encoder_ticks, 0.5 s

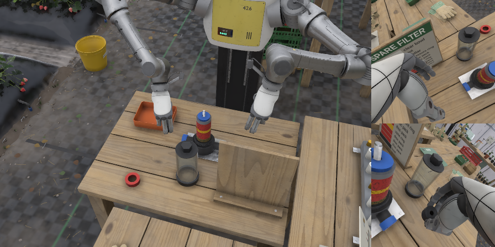R joints 109 58 -122 109 -118 29 -108, 600 -158 148, 0 0 -100, 93 37 0, 24, tips 15 31 134, 26 71 135, 7 70 135, -11 47 60. L joints 69 61 -51 124 82 -89 79, 571 157 266, -37 -18 -91, -93 2 37, 77, tips 11 -5 134, 26 -98 136, 6 -98 135, -11 -43 71. Torso joints 717. Base. Camera 1483 216 1186, -65 -22 -73, -30 95 -2
3294,2710,660,3292,705,2378,822,24,15,31,134,26,71,135,7,70,135,-11,47,60,2831,2747,1469,3456,2979,1040,2948,77,11,-5,134,26,-98,136,6,-98,135,-11,-43,71,717,0,0,2048

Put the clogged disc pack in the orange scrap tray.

3105,2678,735,3241,499,2447,975,9,14,55,126,23,58,131,6,61,131,-11,47,60,2633,2668,1486,3520,2721,1272,2978,77,11,-5,134,26,-98,135,6,-98,135,-10,-43,72,718,0,0,2048
